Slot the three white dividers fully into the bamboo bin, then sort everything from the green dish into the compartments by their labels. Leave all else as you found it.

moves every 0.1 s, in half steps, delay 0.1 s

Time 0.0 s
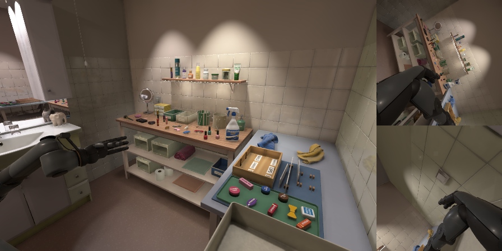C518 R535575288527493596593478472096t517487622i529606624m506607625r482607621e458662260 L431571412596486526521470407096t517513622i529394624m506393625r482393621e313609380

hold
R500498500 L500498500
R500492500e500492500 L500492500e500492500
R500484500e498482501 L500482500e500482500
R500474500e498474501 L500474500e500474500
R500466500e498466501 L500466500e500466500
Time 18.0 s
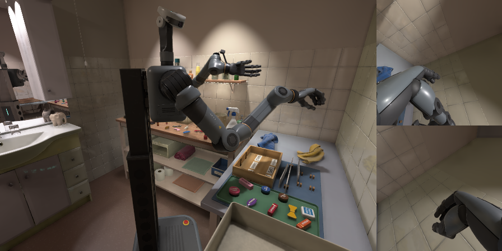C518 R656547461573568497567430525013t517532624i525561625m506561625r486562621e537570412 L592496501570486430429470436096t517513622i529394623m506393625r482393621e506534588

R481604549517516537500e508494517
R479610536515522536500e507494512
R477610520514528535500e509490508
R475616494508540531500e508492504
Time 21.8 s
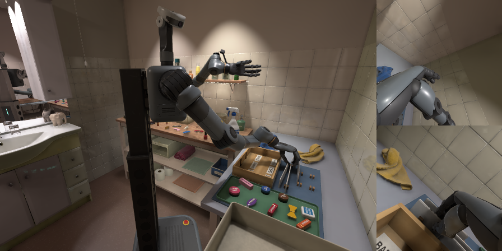C518 R641624457527594481585467459006t517536624i524558625m506558625r486558621e537569420 L592496501570486430429470436096t517513622i529394623m506393625r482393621e506534588

Rt500506500i499494500m500494500r501494499
R500490500t500502499i500498499m500499499r501494500
R499472498t502515494i499492496m500497498
R499458498t504528487i499485493m500494496r500498500
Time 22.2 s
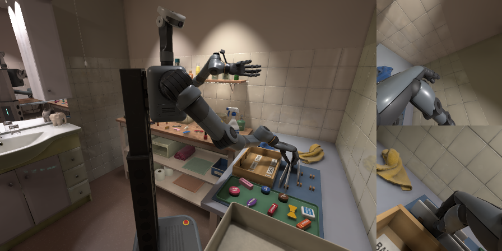C518 R641623457527594481585467459002t516537624i524556625m506554625r487552621e537569420 L592496501570486430429470436096t517513622i529394623m506393625r482393621e506534588

R500450500t506536481i498480490m500491495r500494497
R500448500t505534482i498479490e508494487
R500446500500500503500i498478490m500491495r501493497e510492487
R497436502502500506500r500494497e509492488
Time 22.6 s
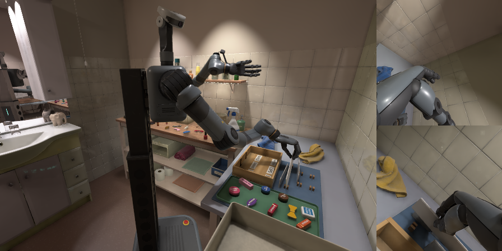C518 R641611457527594481585468459000t517540623i524556625m506553623r487550621e539569416 L592496501570486430429470436096t517513622i529394623m506393625r482393621e506534588

R492422506506502508500e510492493
R474424519508502511500
R449444538508500511500
R428466554507500512500e495504504
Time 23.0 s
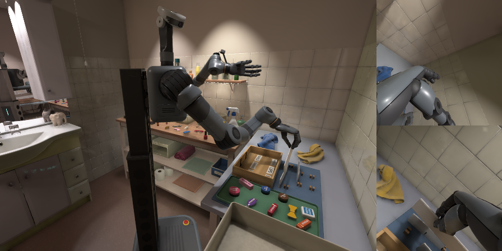C518 R635596462520597487587476457000t517540623i524555625m506553623r487550621e539569416 L592496501570486430429470436096t517513622i529394623m506393625r482393621e506534588

R420480560506500511500e494504505
R421492559506500511500e485510516
R423502560507500510500e478518527
R432516553507500510500e476518525
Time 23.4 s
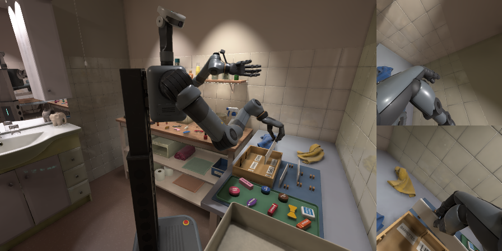C518 R620594472514599491588484456000t517540623i524555625m506553623r487550621e537570417 L592496501570486430429470436096t517513622i529394623m506393625r482393621e506534588

R450534537506500511500e479516518
R471542522506500511500
R489536508
R497524502502500503500
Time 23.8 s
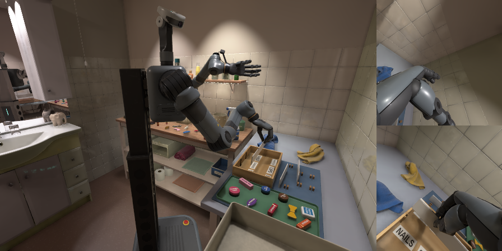C518 R610601480507600495589492456000t517540623i524555625m506553623r487550621e532574421 L592496501570486430429470436096t517513622i529394623m506393625r482393621e506534588

hold
hold
hold
hold
